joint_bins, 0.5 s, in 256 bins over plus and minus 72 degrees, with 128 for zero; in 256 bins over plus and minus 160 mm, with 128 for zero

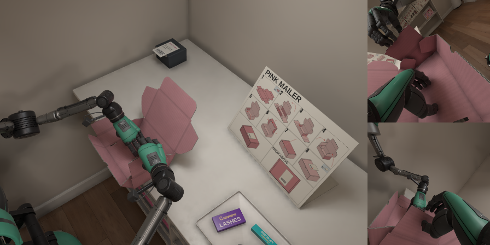R joints 47 41 -24 91 114 -66 -61, 550 -116 944, 14 62 -77, 16 76 63, 28, tips 16 27 123, 21 69 124, 4 72 125, -13 72 121, -28 74 109. L joints 57 18 -38 80 67 -81 -53, 571 30 818, 11 0 -99, -5 100 -1, 51, tips 15 -14 124, 21 -80 125, 4 -80 125, -12 -80 121, -28 -82 110. Torso joints 192. Base. Camera 288 -713 1820, 39 54 -75, 79 -61 -2

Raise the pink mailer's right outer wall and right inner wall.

134 118 117 123 118 128 129 112 126 112 131 128 133 129 128 129 128 128 130 128 128 130 128 128 128 128 128 128 128 128 148 128 128 128 128 128 128 128 128 128 128 128 128 128 128 128 128 128 128 128
